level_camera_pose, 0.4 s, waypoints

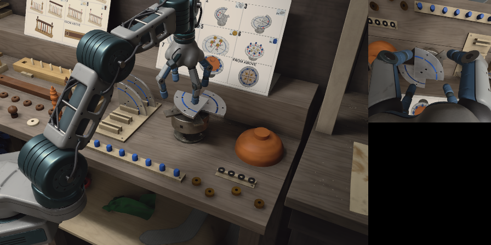R 4 586 962, 2 100 4, -43 -3 90, 112, tips 0 -66 158, 66 0 158, 0 66 158, -66 0 158. Base. Camera 786, 0 60 80, 100 0 0
R501647490502600504457497590112t500500500i500500500m500500500r500500500 B500500500

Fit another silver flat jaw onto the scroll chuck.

R503653494500600500415500552112
